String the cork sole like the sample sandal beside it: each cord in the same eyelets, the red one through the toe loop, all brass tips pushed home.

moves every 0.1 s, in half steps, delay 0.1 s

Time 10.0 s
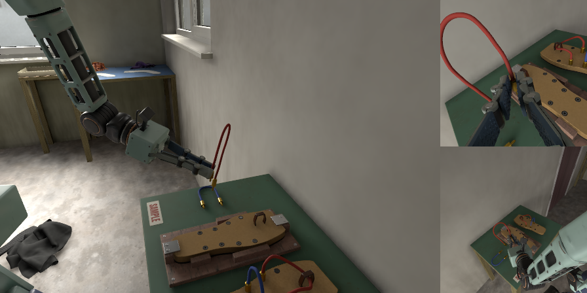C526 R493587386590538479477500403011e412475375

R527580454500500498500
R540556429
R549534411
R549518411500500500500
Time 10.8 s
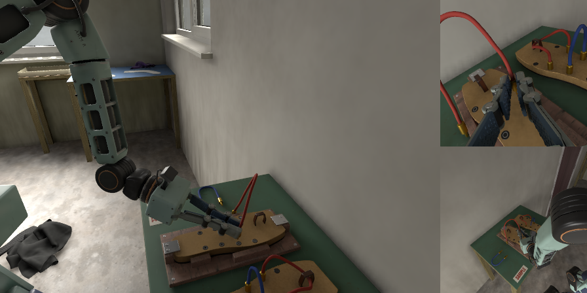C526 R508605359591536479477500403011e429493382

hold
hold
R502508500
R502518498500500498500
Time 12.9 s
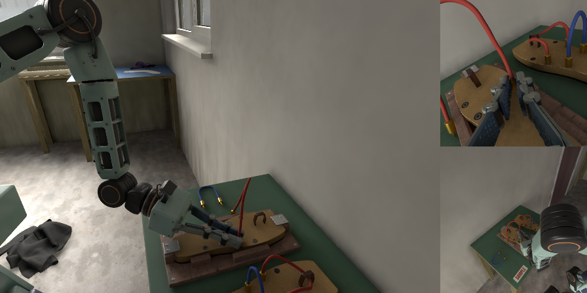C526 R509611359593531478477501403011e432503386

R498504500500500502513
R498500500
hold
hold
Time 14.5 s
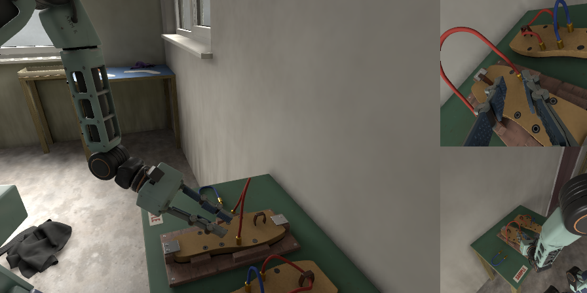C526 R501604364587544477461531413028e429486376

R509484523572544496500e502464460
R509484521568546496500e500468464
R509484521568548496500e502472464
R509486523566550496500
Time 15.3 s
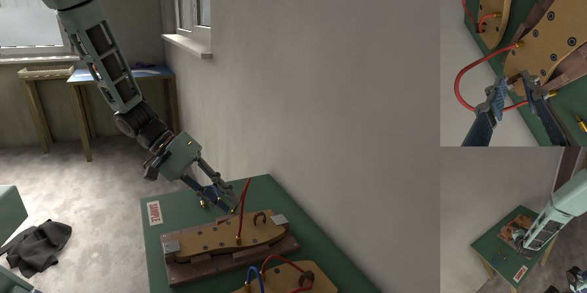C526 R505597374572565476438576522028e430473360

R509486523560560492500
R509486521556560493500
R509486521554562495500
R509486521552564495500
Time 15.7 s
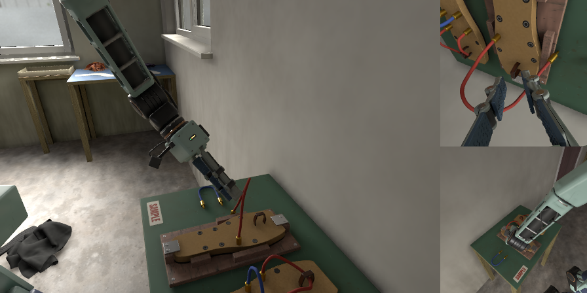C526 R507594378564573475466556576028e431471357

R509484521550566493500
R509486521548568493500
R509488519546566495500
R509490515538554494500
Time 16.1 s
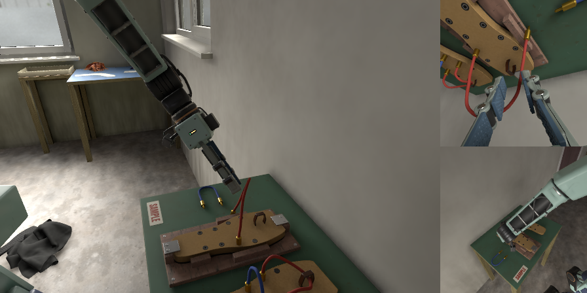C526 R509590383554580475514521597028e432471355

R507492512526540494500
R502496508514520497500
R500500502504506500500
hold
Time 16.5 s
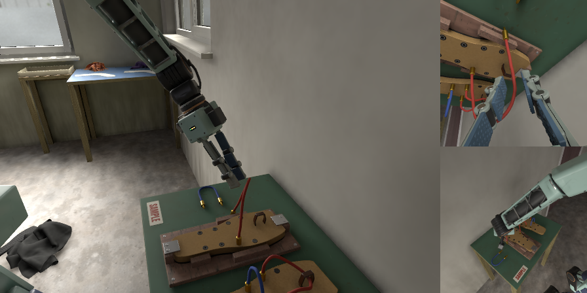C526 R510589386549584476544500590028e433471355

R500500500
R502502500500498500495
R508514496
R513528491500500500493
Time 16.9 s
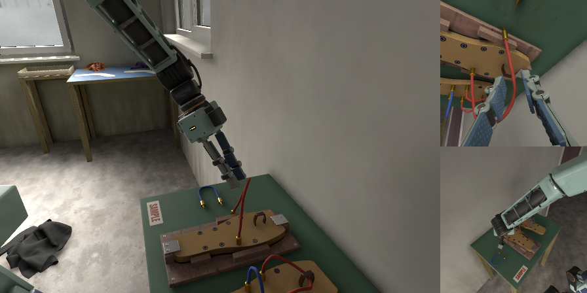C526 R510589386549584476544500590027e433471355

R517534489
R515530491
R508518494500498498500
hold
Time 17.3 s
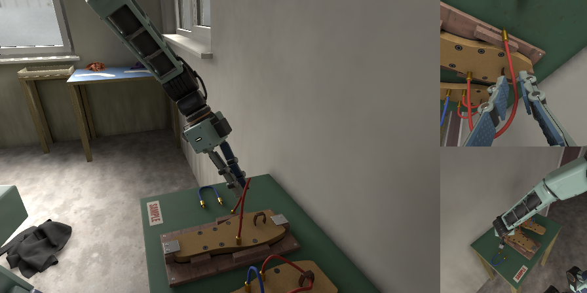C526 R514595384549584476544500590020e436475357

R500498500
R500498500500500500480
R500500500
hold
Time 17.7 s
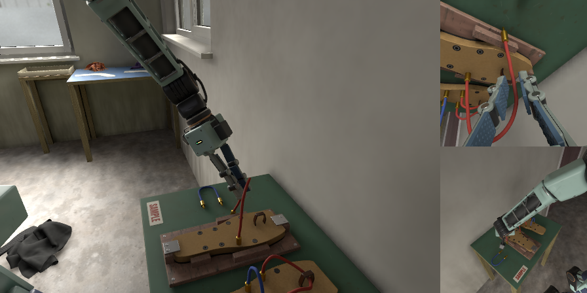C526 R514596384550583476543500590020e436475357

hold
hold
hold
hold
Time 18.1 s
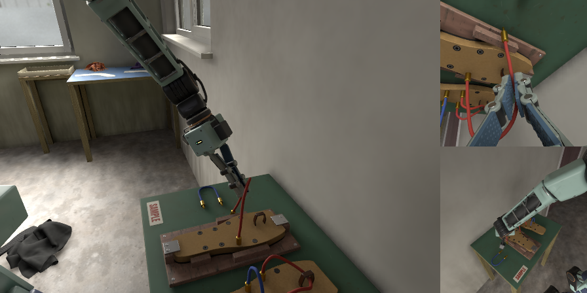C526 R514596384550583476543500590005e436475357

hold
R502472500505506510500
R504448496511512519500
R511446485516518529500
R519458477520524535500
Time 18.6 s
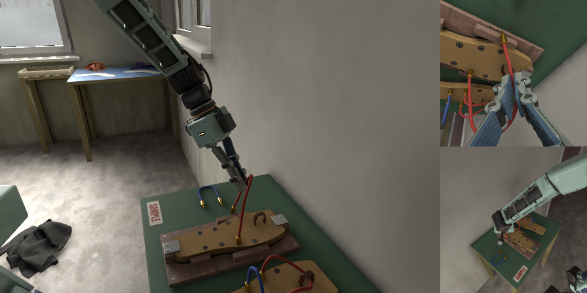C526 R514590384543587477547500588005e437472352

R524470468524526537500
R526480462526524534500
R527488458528524534500
R527492456530524532500
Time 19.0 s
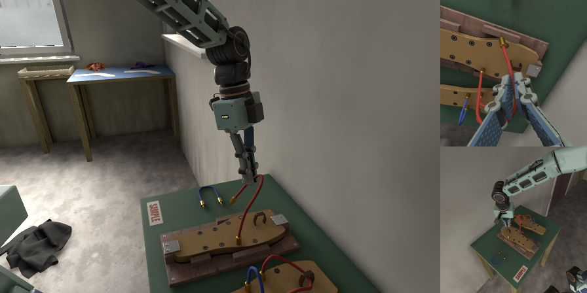C526 R519583377515598488563500578005e447474338

R529496450532526530500
R531498444532524528500e547544421
R534500438534524526500
R538502432534524526500
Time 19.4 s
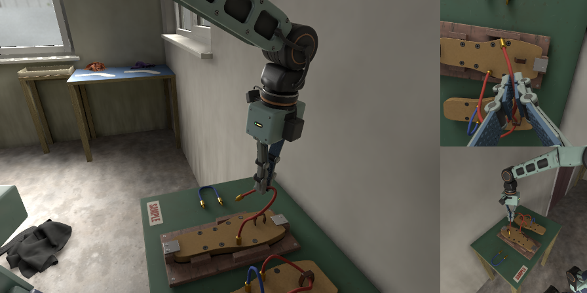C526 R525582366491599511576500565005e458483322

R541506425536524524500
R543512421537522522500
R541518421535522520500
R538526430533520518500
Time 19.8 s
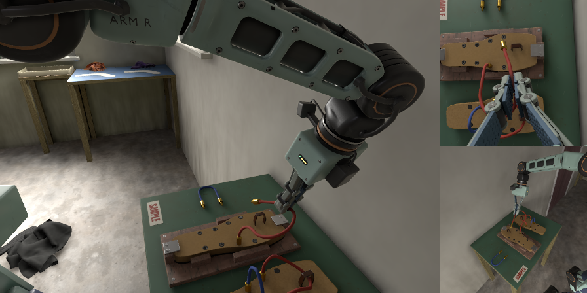C526 R534583350478589539587500550005e467498305

R523540456525514512500
R509548481514508507500
R502530498504504502500
hold
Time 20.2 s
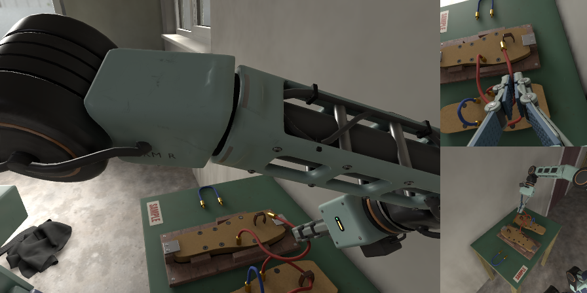C526 R539591340474577559592500540005e472516296

hold
hold
R500502500
hold
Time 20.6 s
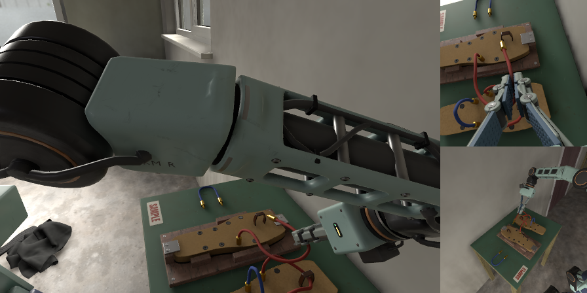C526 R540592340475577558592500539005e472516296

hold
hold
R495500510490504495500
R489502521477508491500
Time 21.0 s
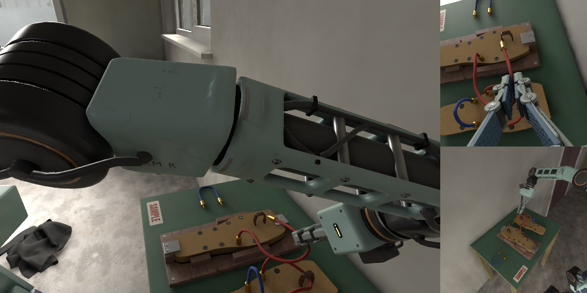C526 R539592340475577558592500539005e472517296

R482502527467510488500
R480506531465512488500
R482512531473510490500e476438536
R486518531484506493500e490470525
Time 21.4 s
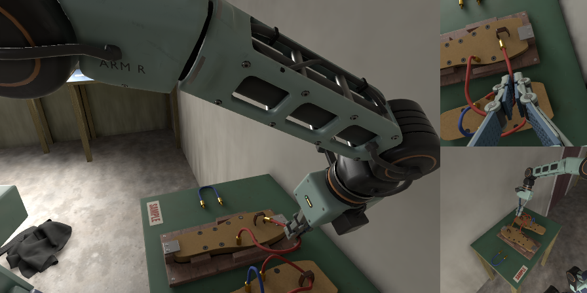C526 R536593346485589542595500532005e466498301

R490520531
R488516531
R488516531
R488516531500500500500
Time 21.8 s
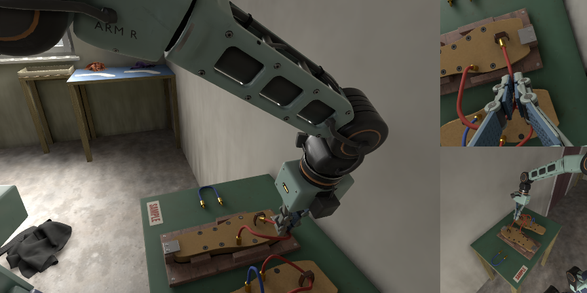C526 R533597352489593536596499530005e465494305

R488520533496496500500
R484526535494492498500
R484530535494492496500
R484530533494492496500
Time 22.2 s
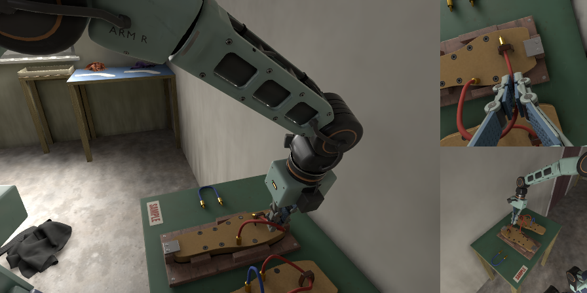C526 R530602360489594533595500532005e466494310

R484528533492492499500
R486526531494492498500
R493516518496494498500
hold
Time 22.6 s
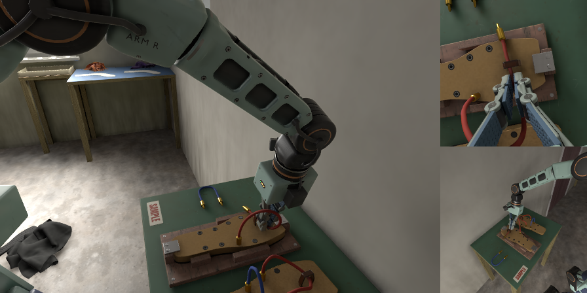C526 R527608367489595528592500538005e466496317

hold
hold
hold
R498500500500500500517
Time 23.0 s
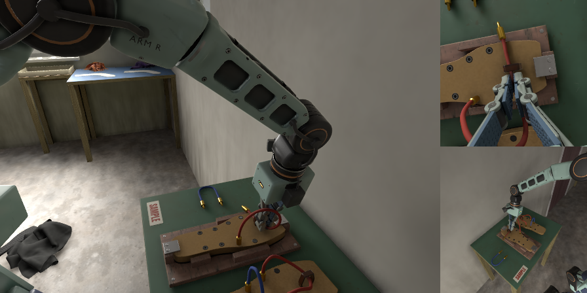C526 R527608368489596527592500539005e467496318

hold
R500500500
hold
hold
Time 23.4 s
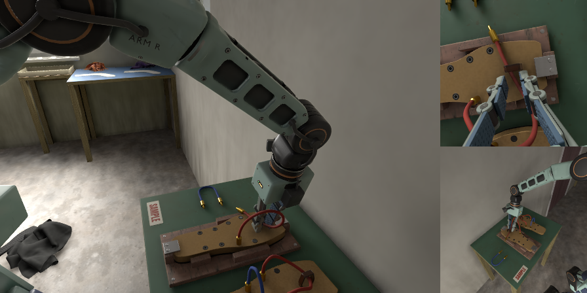C526 R526608368489596527592500539022e466496318

hold
R502476500494486496504
R500452502485468491506
R495452510481448487500
R491464519481432485500
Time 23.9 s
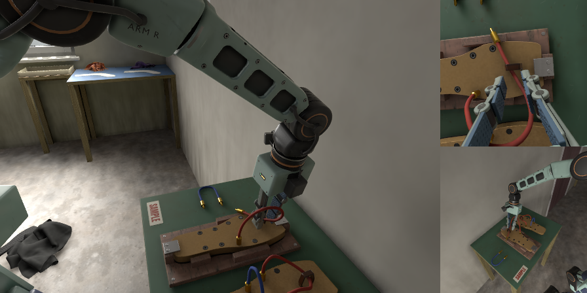C526 R527603368489597521587499550028e465493320

R487476523483424485500
R483484523487420483500
R479490523491418483500e481474509
R479488523493418480500e480470497
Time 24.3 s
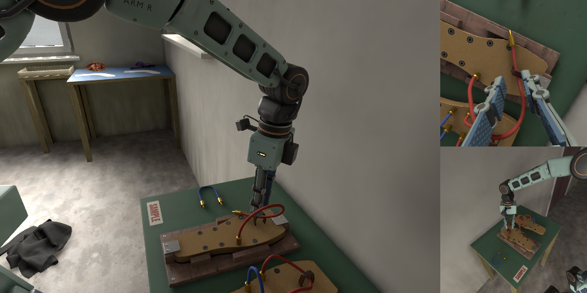C526 R524597372495600504547499588028e461488328

R481480521497418482500e475464488
R481468519501416484500e473462478
R487464515503414488500e480470465
R489466511503410492500e489484459
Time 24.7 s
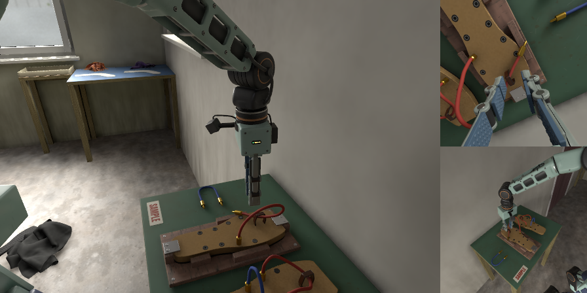C526 R519593377508600501485500599028e456481326

R493476508504410494500e501498454
R493486508504412496500
R494492506502410498500
R496498506502410500500
